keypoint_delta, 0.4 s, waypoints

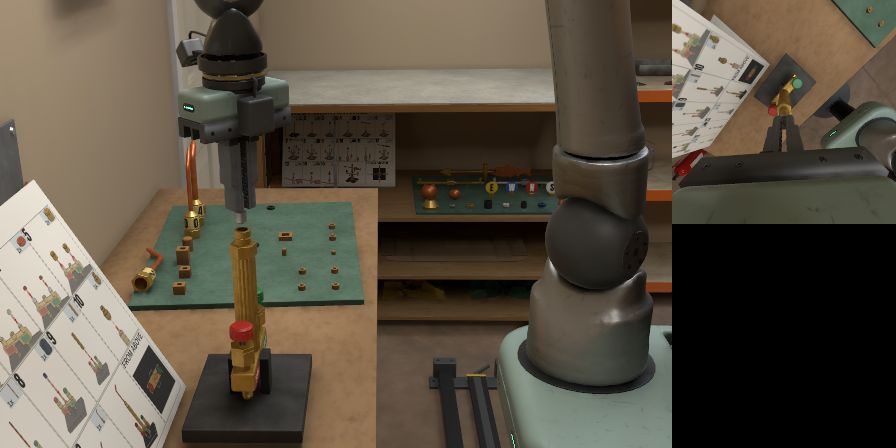R -107 296 890, 0 100 0, 73 0 68, 6. Base. Camera 549, -1 35 94, 100 2 0

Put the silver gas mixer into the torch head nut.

R500505500504500504496500496 B500500500
